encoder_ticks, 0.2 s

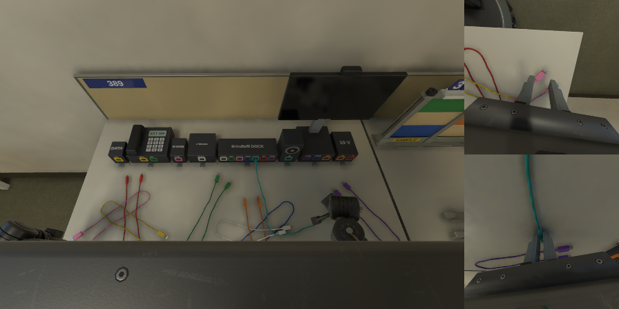R joints -16 19 -15 101 29 -73 48, 336 -392 16, 21 -31 -93, 82 57 -1, 8. L joints -2 -6 67 107 -5 -101 -73, 195 531 76, 0 0 -100, 17 98 0, 30. Torso joints 900. Base. Head 0 60. Camera 117 1 829, 50 0 -87, 0 -100 0
1869,2262,1879,3194,2374,1218,2592,8,2027,1977,2811,3271,1995,898,1221,30,900,0,0,2048,2048,2730

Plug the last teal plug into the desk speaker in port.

1862,2219,1976,3243,2297,1157,2558,0,2028,1978,2812,3269,1995,898,1220,30,900,0,0,2048,2048,2729
